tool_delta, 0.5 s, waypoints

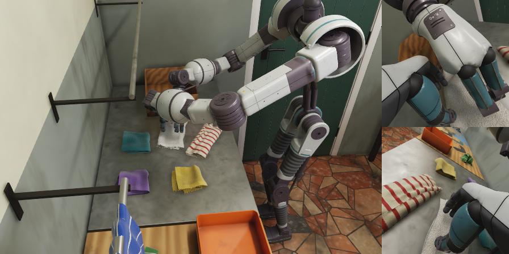R -60 1049 1408, 0 100 -1, -9 -1 -100, 63, tips 21 16 153, 29 99 154, 6 100 155. L -149 1047 1418, 1 100 2, -8 2 -100, 63, tips 21 -16 153, 29 -99 154, 6 -100 155. Base. Camera 1913, 0 60 80, 100 1 0

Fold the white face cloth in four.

R498497536500500500501t500500500i500500500m500500500 L505502537501500504501t500500500i500500500m500500500 B500500500
